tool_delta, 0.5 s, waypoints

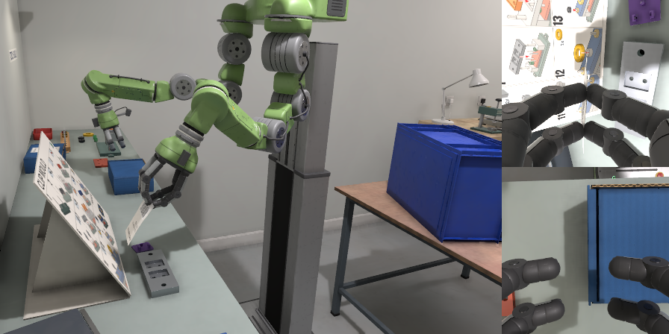R -486 400 1464, 24 96 11, 42 0 -91, 34, tips 18 -25 131, 18 25 130, -18 25 131, -18 -25 131. L -204 335 817, -48 85 -23, 77 53 35, 0, tips 18 7 145, 18 -6 145, -18 -8 144, -18 5 146. Base. Camera 505, 2 29 96, 100 -5 0

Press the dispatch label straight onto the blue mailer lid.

R500500500500500500501t500500500i500500500m500500500r500500500 L633496493465500501501t499491496i500512495m500511495r500496498 B500500500
